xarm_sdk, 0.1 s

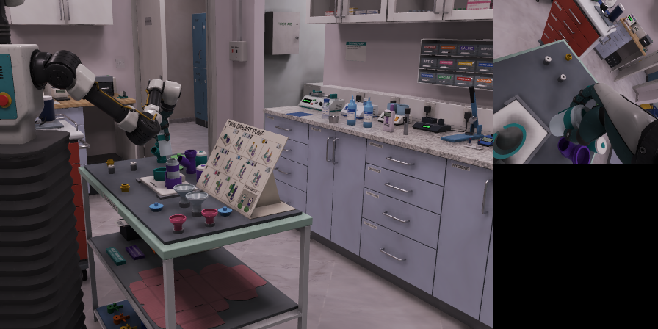R 487 -408 178, -5 -12 -99, 70 70 -12, 42, tips 14 11 124, 24 66 125, 6 70 125, -10 43 56, -22 42 51. Base. Camera -1592 -771 613, 97 0 -26, 0 -100 0
arm.set_servo_cartesian([487.3, -408.0, 177.9, -172.9, 3.0, 135.5])
arm.set_gripper_position(374)
arm.move_thumb(13.9, 11.0, 124.3)
arm.move_index(23.6, 66.1, 124.6)
arm.move_middle(6.5, 70.4, 125.2)
arm.move_ring(-10.4, 43.1, 55.8)
arm.move_little(-21.9, 41.8, 51.0)
base.move(0.0, 0.0, 0.0)

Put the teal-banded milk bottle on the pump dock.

arm.set_servo_cartesian([468.7, -412.3, 172.4, -172.8, 2.0, 143.2])
arm.set_gripper_position(238)
arm.move_thumb(15.5, 33.9, 121.3)
arm.move_index(21.8, 57.6, 122.4)
arm.move_middle(6.1, 59.3, 121.1)
arm.move_ring(-10.6, 42.6, 55.9)
arm.move_little(-21.2, 41.0, 51.3)
base.move(0.0, 0.2, 0.0)
